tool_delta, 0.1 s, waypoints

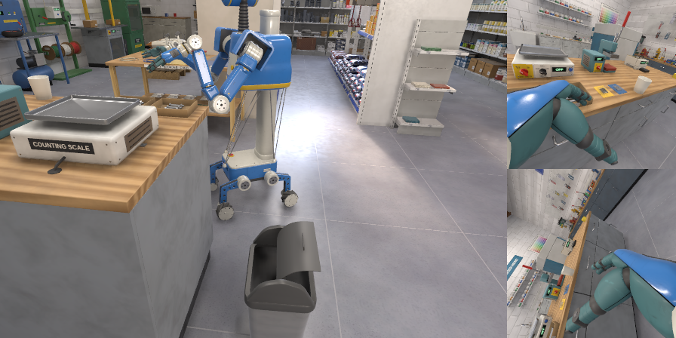R -645 295 2074, 3 -12 -99, -93 36 -7, 96, tips 15 -12 123, 21 106 124, 4 106 125. L -472 291 1566, -75 61 24, 30 -1 95, 96, tips 15 12 123, 21 -105 124, 4 -106 126. Base. Camera 1314, 1 48 88, 100 -2 0

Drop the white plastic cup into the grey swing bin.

R500500500500500500500 L501500500500500501499t500499500i500500500m500500500 B583458482
